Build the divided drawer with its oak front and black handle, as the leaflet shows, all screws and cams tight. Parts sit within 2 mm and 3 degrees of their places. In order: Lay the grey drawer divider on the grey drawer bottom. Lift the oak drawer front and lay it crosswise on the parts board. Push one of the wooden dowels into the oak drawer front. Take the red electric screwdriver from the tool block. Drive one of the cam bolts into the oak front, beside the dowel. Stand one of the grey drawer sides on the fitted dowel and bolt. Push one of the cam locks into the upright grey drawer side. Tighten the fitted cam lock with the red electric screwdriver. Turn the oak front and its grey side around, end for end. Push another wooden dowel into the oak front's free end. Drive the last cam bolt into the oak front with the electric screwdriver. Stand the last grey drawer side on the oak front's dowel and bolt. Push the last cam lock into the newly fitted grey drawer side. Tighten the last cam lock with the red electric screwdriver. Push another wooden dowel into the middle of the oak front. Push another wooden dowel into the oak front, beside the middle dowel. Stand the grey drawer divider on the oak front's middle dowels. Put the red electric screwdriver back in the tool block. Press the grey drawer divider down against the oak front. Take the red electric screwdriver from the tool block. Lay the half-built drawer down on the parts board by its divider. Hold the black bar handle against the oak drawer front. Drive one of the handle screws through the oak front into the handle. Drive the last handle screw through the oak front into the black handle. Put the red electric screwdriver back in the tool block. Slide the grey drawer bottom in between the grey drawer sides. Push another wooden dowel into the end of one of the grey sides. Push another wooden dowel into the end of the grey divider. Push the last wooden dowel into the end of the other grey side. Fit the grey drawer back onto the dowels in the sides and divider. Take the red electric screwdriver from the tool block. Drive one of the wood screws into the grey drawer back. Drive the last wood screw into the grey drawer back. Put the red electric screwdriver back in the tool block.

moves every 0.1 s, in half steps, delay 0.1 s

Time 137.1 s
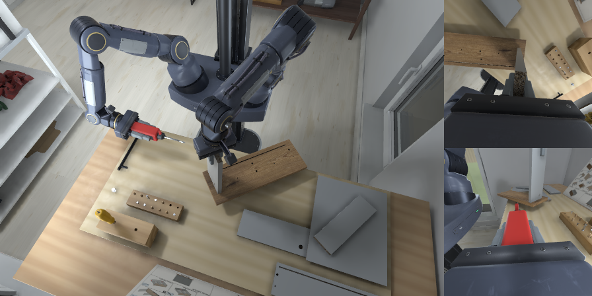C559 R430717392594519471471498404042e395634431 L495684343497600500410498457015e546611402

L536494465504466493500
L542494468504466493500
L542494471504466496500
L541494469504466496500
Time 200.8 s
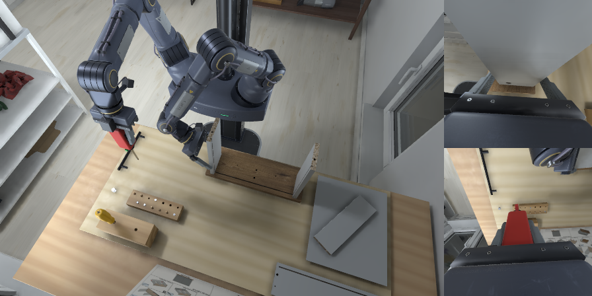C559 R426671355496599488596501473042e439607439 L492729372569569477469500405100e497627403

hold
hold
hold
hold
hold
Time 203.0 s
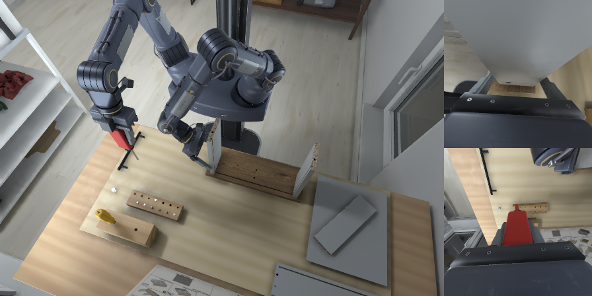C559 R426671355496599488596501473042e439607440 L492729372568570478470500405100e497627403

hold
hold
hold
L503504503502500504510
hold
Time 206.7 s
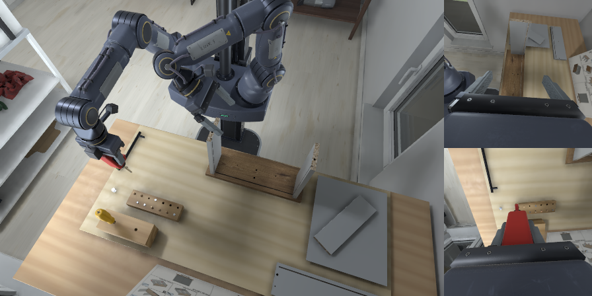C559 R417681343500600500595500470042e435621419 L504662369567571478469500405110e533604417

B499483500
B498468500
B497457500
B497457499
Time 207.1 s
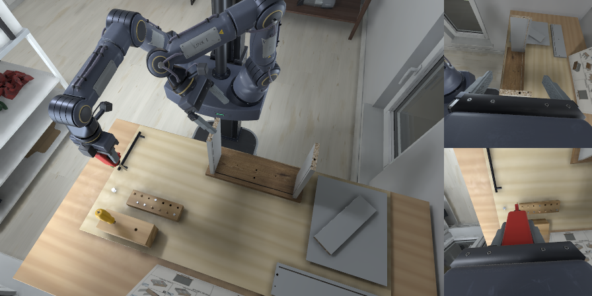C559 R409681346499600500595501470042e429621422 L496662372567571478469500405110e527604419

B498465500
B499482500
hold
hold
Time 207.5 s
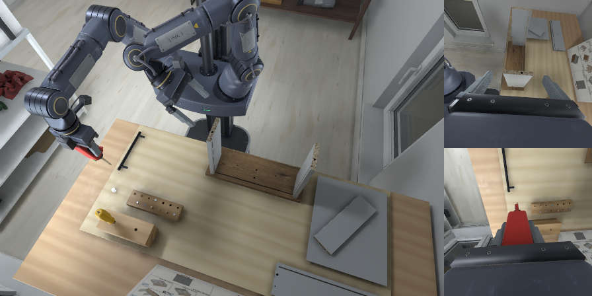C559 R397681351500600500595500470042e416621427 L483662376567571478469500405110e514604424

hold
hold
hold
hold
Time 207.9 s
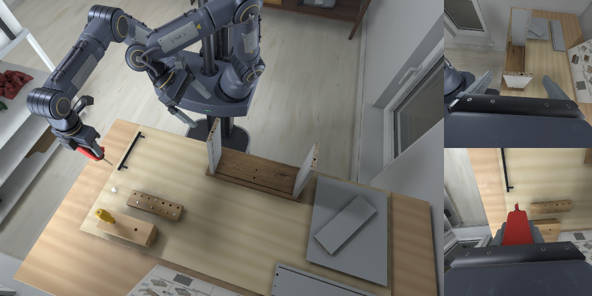C559 R397681350500600500595500470042e416621427 L484662376567571478469500405110e514604424

hold
R499496516
R496496531
R491494556
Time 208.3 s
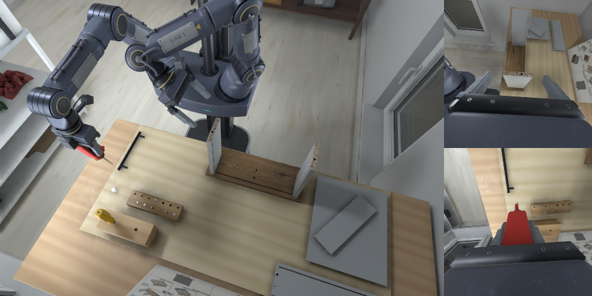C559 R397681352500600500595500470042e416620428 L485662376567571478469500405110e514604424

R489496579
R484496596
R483496603 L499500501500500500460
R482496604 L490508496500504500460
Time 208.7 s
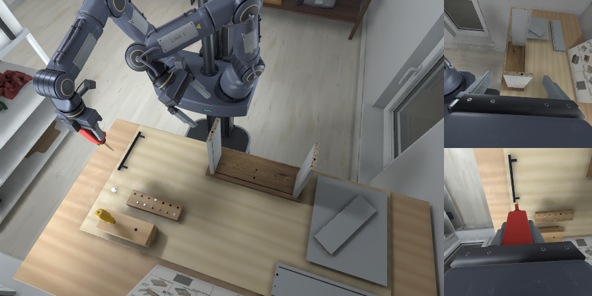C559 R395681368500600500595500470042e415611441 L485662376567571478469500405110e514604424

R483496603 L475520492500510500460
R483496603 L452538482500518500500
R482496604 L432554474500526500460
R482496602 L420564469500530500460
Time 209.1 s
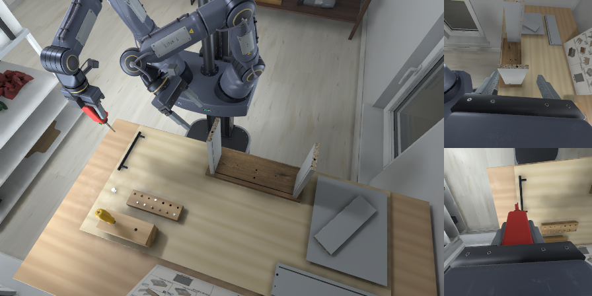C559 R392681390500600499595500470042e410603462 L477668373565571472461500408077e509606422

R483496603 L414568467499532501460
R485496604 L414570464499532501500
R485496601 L416570465499532501500
R485496599 L413572465499534501500
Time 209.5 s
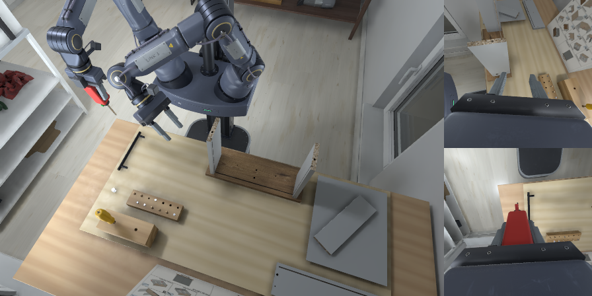C559 R388681411500600500595500470042e404602483 L459682366558570459441500419043e496612417

R487496587 L413568468500532503500
R491494567 L413570465501532501500
R495494541 L414568464500532500500
R500496518 L414568464499534501500e448556478
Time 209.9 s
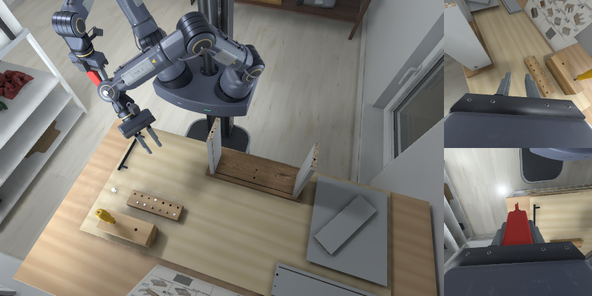C559 R386681427500600499595500470042e398607502 L440697360547571447425501434030e482621414

R502496507 L412570467499534501500
L414568467500532503500
L412568467499532501500
L412568467499534501500
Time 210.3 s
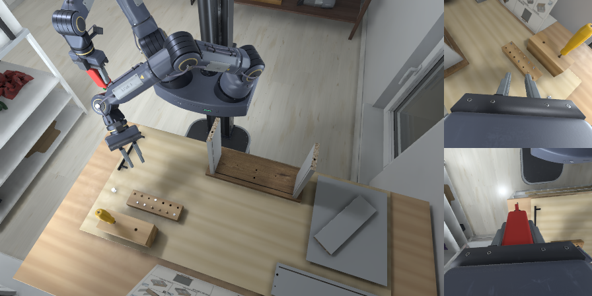C559 R386681429500600500595500470042e397608505 L422712353534571438412500453030e471634410

L409570467499534501500
L412566467499532501500
L415568470499532501500
L423564472500530503500
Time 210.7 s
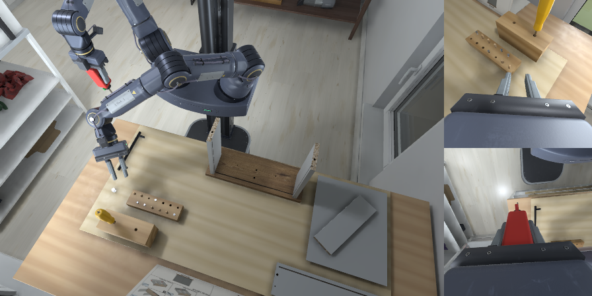C559 R385681428500600500595500470042e397608505 L403726347519571432404501474030e461650409

L435560477500526503500
L462548485499516501500
L484540494
R503496503 L497520497
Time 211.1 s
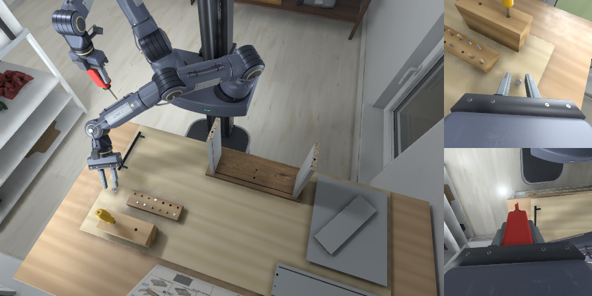C559 R385681428500600500595500470042e397608505 L391739343508571430401500488030e455666409

hold
hold
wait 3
L504496501
hold
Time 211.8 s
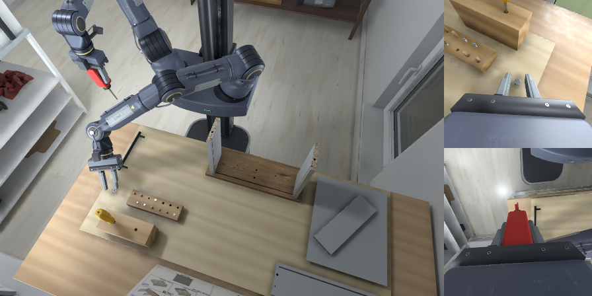C559 R385681429500600500595500470042e397608505 L391741343508571430401500489030e454668409

hold
hold
L503498503
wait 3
L503508500
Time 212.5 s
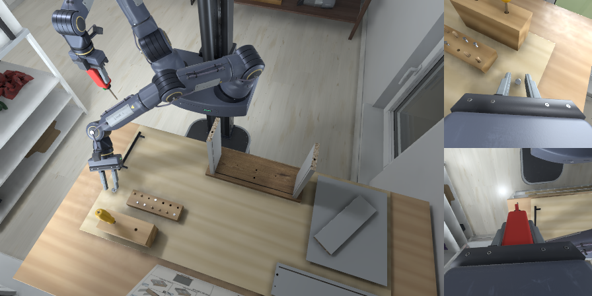C559 R385681429500600500595500470042e397608505 L391740343508571430401500489030e454668409

L501518499
L501524499
L501520499
L503512500
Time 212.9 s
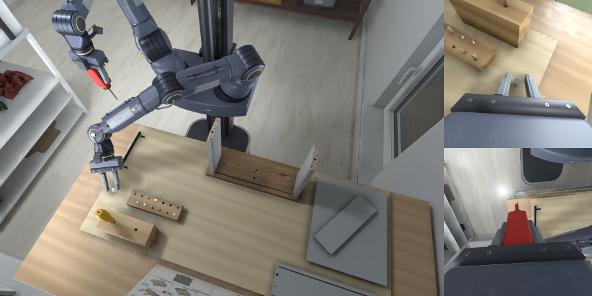C559 R385681429500600500595500470042e397608505 L391744342508571430401500488030e454670409

hold
hold
L503498503500500500470
hold
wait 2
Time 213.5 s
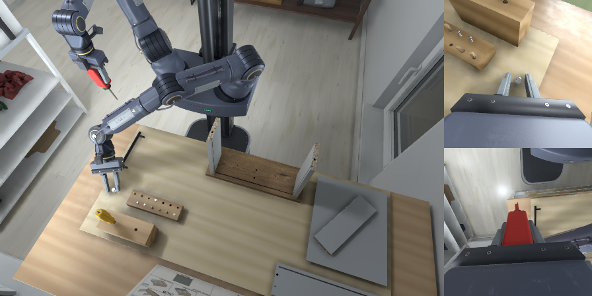C559 R385681429500600500595500470042e397608505 L391746342508571430401500488030e453672409

L501496501
hold
hold
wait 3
L503476503
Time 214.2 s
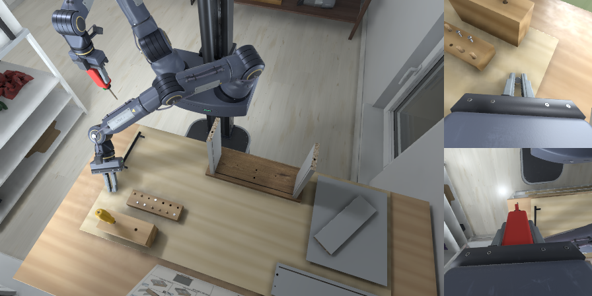C559 R385681429500600500595500470042e397608505 L391745342508571430401500488013e453672409

L503456503500502500500
L507452504505506497500
L513466509509510492500
L521480513515516486500e524468479
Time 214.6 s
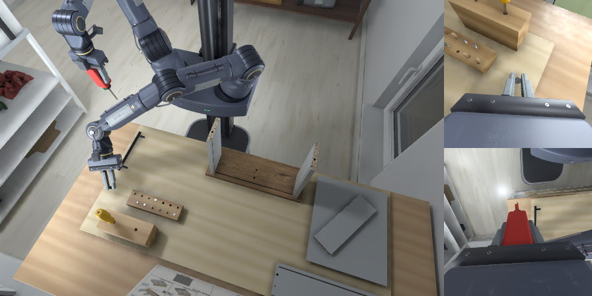C559 R385681429500600500595500470042e397608505 L391739343507572431400501490013e455666409

L525494520520520483500
L532500521523522480500
L534502522523524480500
L537500525523524480500
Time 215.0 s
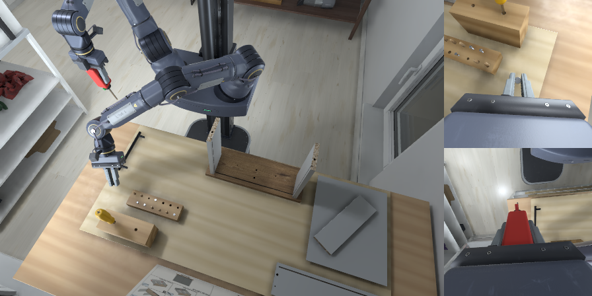C559 R386681429500600500595500470042e397608505 L396737346507579439401513505013e460659404

L538500526522524482500
L540500527523524480500
L541500526524524482500
L543500527524524482500
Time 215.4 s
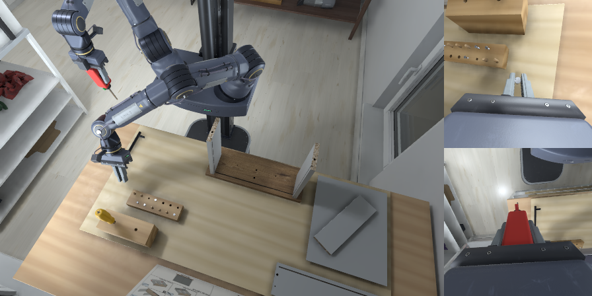C559 R386681429500600500595500470042e397608505 L403738351509586451406525525013e466654400

L544500529522524482500
L546500530522524482500
L547498528522524482500
L548500530523524480500
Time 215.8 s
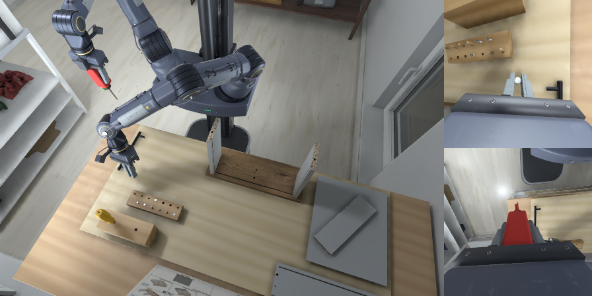C559 R385681429500600500595500470042e397608505 L412738356514592463417531545013e472650395

L548498530523524480500
L550500528523524483500
L550498528523524483500
L553500528523524480500e526504480
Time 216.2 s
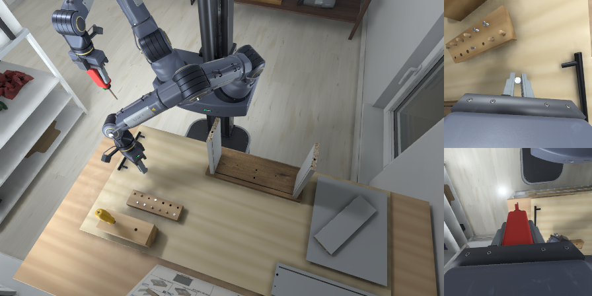C559 R385681429500600500595500470042e397608505 L421738362521594475431533564013e478647392

L551500530523526480500e523504483
L551500527523526483500
L553498528523526483500
L554498527522524482500
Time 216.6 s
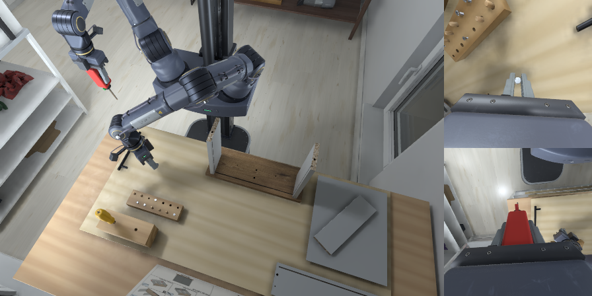C559 R385681429500600500595500470042e397608505 L432738367530594485449529581013e483647389

L551500527522524482500
L552500525523524483500
L555498525523526483500
L554498524523526483500
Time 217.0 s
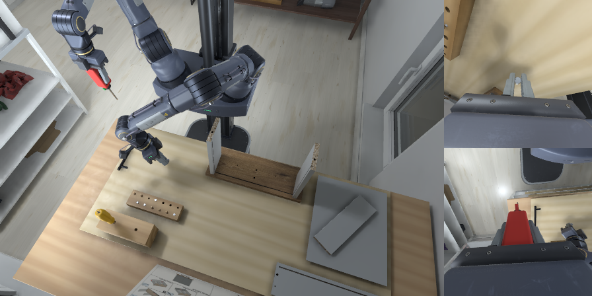C559 R385681429500600500595500470042e397608505 L443738372540591493468521592013e487647387

L554500524523526483500
L554500524523524483500
L554500521523524483500
L554500521523524483500e516510488
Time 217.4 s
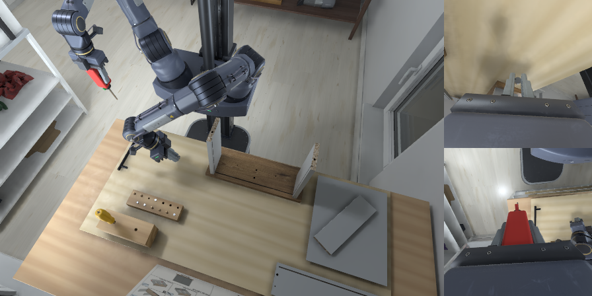C559 R385681429500600500595500470042e397608505 L454738376551586499488508599013e490647385

L552500520523524483500
L553500518523526483500
L552500517522526485500
L553500515523526483500
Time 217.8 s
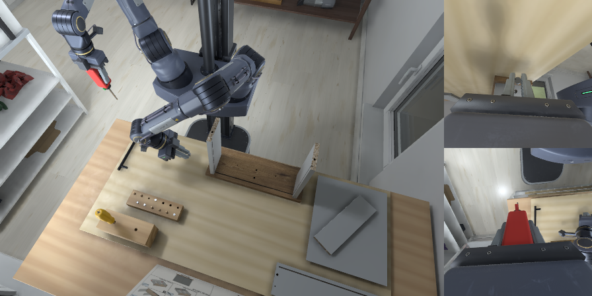C559 R386681429500600500595500470042e397608505 L464739380561579503506492600013e493648383

L552502514523524483500
L552502511522524485500
L551502508522522487500
L547502504518518489500
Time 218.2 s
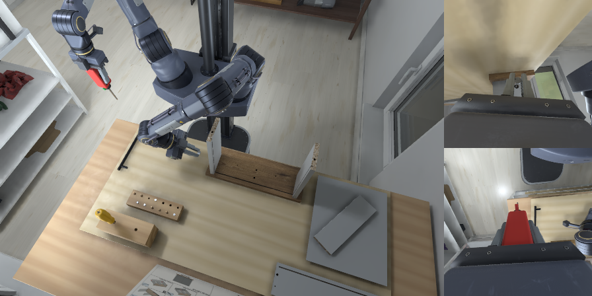C559 R385681429500600500595500470042e397608505 L475739382571570503522475594013e495649381

L544502499512512492500
L539500495504506496500e524500492
L536498492501502499500
L522498496
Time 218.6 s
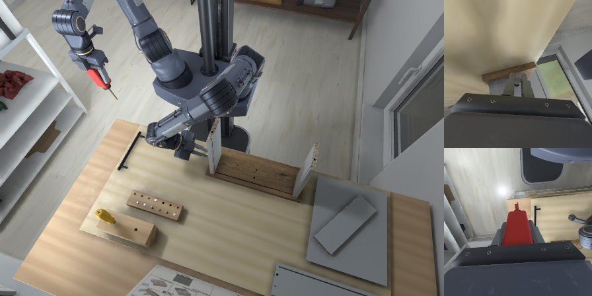C559 R385681429500600500595500470042e397608505 L484740382575566502528465589013e499650380

hold
hold
L501500501
hold
hold
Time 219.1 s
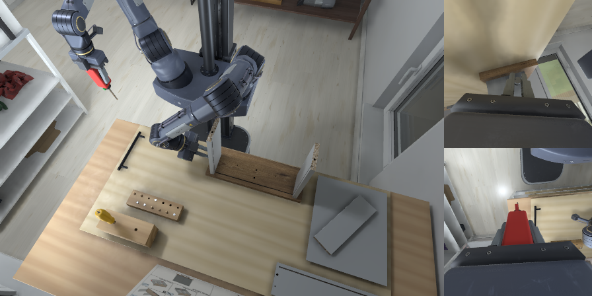C559 R386681429500600500595500470042e397608505 L486740381576566502529464589013e501649379

hold
hold
hold
hold
L501500501
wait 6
L506498500
L511498499
L515498498
L514498496
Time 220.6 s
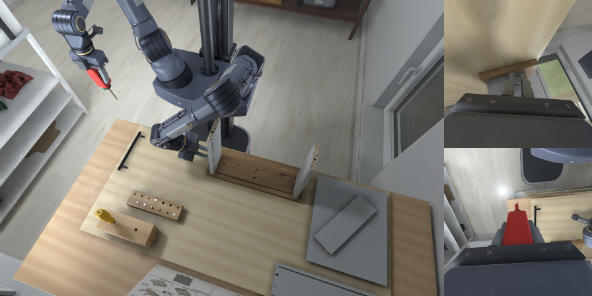C559 R386681429500600500595500470042e397608505 L487740380575566502529464589013e502649379

hold
hold
hold
L504498501
hold
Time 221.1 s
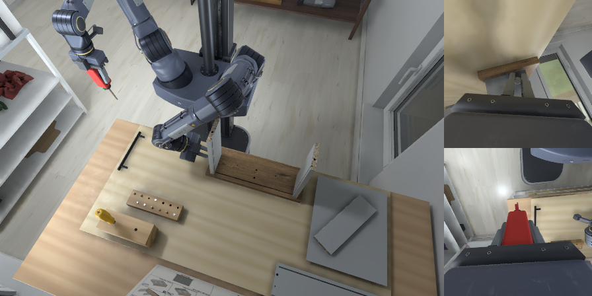C559 R386681429500600500595500470042e397608505 L489739380575566502529464589013e503649379

L507498501
L508500500
L510500498
L510500498
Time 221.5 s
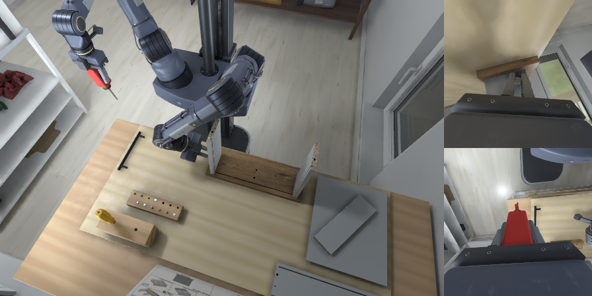C559 R386681429500600500595500470042e397608505 L490739380575566502529464589013e503648379

hold
L504498501
hold
hold
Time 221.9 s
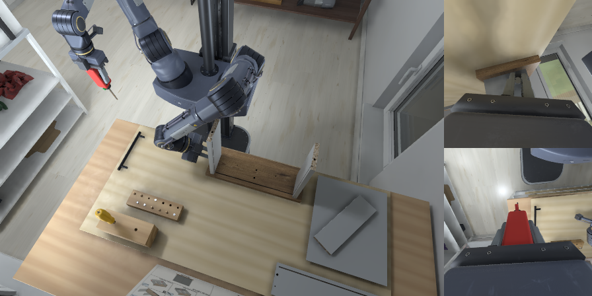C559 R386681429500600500595500470042e397608505 L491740379575566502529464589013e504648379

hold
hold
hold
L503498503500500500512
hold
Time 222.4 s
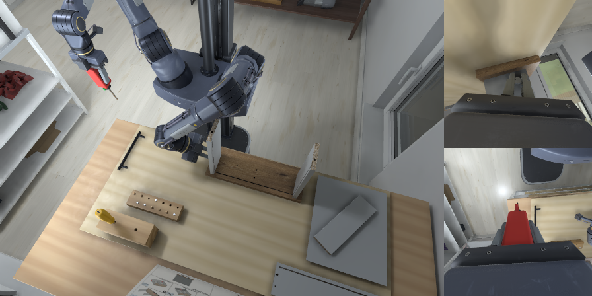C559 R386681429500600500595500470042e397608505 L491740379575566502529464589013e504648379

hold
L501498501
hold
hold
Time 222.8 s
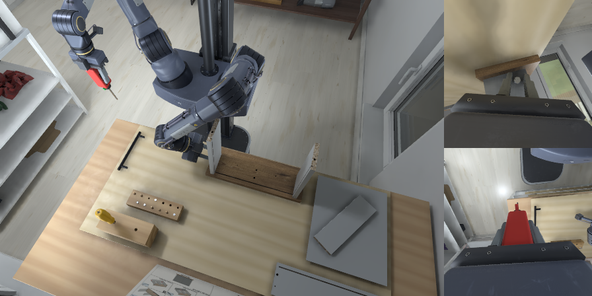C559 R386681429500600500595500470042e397608505 L491739379575566502529464589025e504648379

hold
hold
hold
L493500505
L485500508
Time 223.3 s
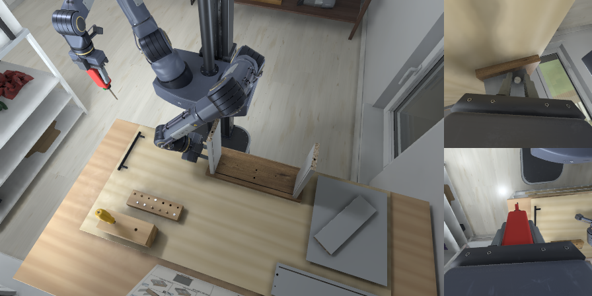C559 R386681429500600500595500470042e397608505 L491739379575566502529464589025e504648379

L486498506
hold
hold
hold
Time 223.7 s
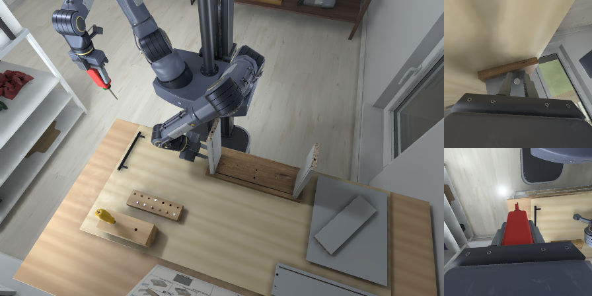C559 R386681429500600500595500470042e397608505 L488739380575566502529464589025e502648379

L501500501500500500476
hold
hold
hold
hold
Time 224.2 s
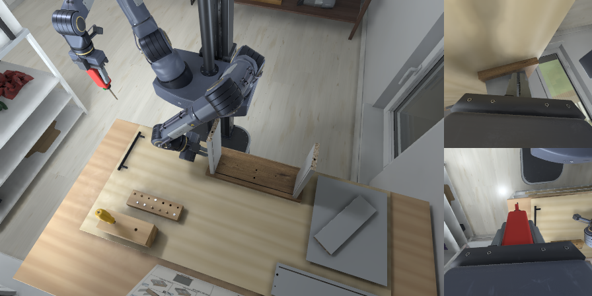C559 R386681429500600500595500470042e397608505 L488740380575566502529464589000e502649379

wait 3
L507498501
L510498498
L510500498
L507500498
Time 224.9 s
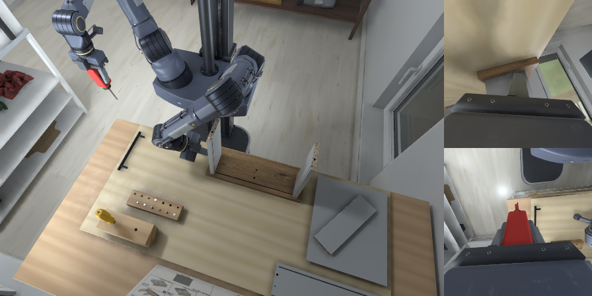C559 R386681429500600500595500470042e397608505 L489739380575566502529464589000e503648379

L508498500
L508498500
L511500499
L511500499
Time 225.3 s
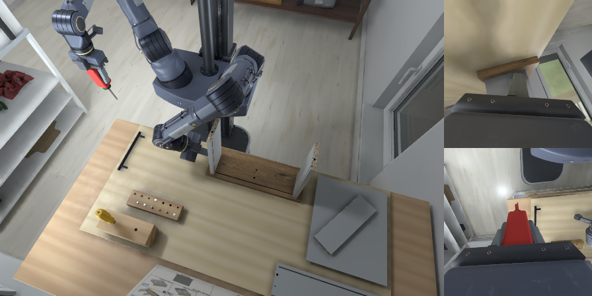C559 R385681429500600500595500470042e397608505 L489739380575566502529464589000e503648379

L511500499
L511500499
hold
hold
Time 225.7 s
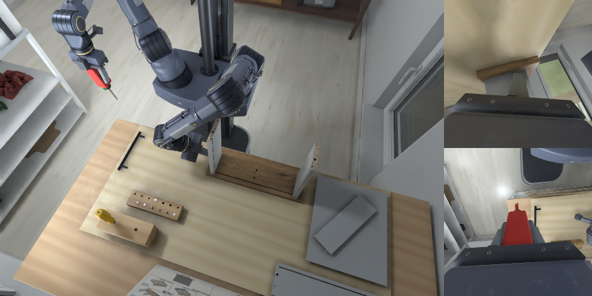C559 R385681429500600500595500470042e397608505 L490739380575566502529464589000e504648379

hold
hold
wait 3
R514508499504508493500 L483500507
R527522494508514485500 L465494515
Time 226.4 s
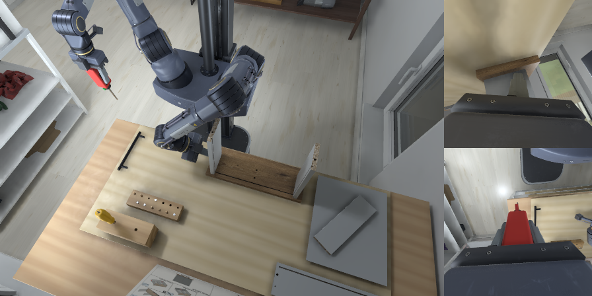C559 R385681429500600500595500470042e397608505 L490739379575566502529464589000e504648379

R536532489510520480500 L469470526499504507500e494482510
R542538489511522475500 L487440536498506514500e527450518
R548540489513524474500 L507418544500508518500
R548538489513524474500 L518408546500508518500
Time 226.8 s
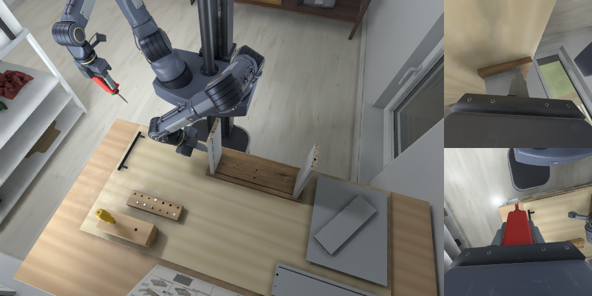C559 R392688426514599506590489458042e400604496 L485734384572569500532466588000e504643381

R547540486513526474500 L525402544498508520500
R545538486511526472500 L531404538498506520500
R544538483511524472500 L540406530497508521500
R544538483514524472500 L549406523496510523500
